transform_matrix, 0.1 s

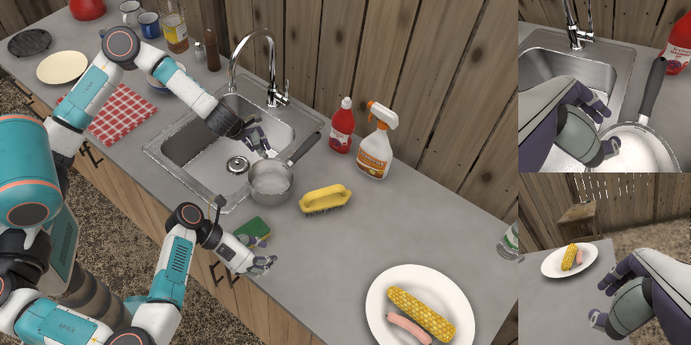R 598 -73 1077, 68 32 -67, 42 -91 0, 30, tips 15 25 122, 21 70 123, 4 70 123, -12 71 119, -28 72 108. L 613 291 1023, 46 -34 -82, -12 -94 32, 30, tips 15 -25 122, 21 -70 123, 4 -70 123, -12 -71 120, -27 -73 107. Camera 592 -570 2079, 0 59 -80, 100 -5 -4
right matrix: 0.603 0.424 0.676 0.598 0.281 -0.905 0.318 -0.073 0.747 -0.001 -0.665 1.077; gripper: 0.030; thumb: 0.015 0.025 0.122; index: 0.021 0.070 0.123; middle: 0.004 0.070 0.123; ring: -0.012 0.071 0.119; little: -0.028 0.072 0.108
left matrix: 0.880 -0.120 0.460 0.613 0.050 -0.938 -0.342 0.291 0.472 0.324 -0.820 1.023; gripper: 0.030; thumb: 0.015 -0.025 0.122; index: 0.021 -0.070 0.123; middle: 0.004 -0.070 0.123; ring: -0.012 -0.071 0.120; little: -0.027 -0.073 0.107

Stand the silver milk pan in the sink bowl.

right matrix: 0.603 0.426 0.675 0.598 0.282 -0.905 0.319 -0.072 0.747 -0.002 -0.665 1.077; thumb: 0.015 0.026 0.122
left matrix: 0.879 -0.119 0.462 0.620 0.053 -0.939 -0.341 0.292 0.474 0.324 -0.819 0.995; little: -0.027 -0.073 0.108
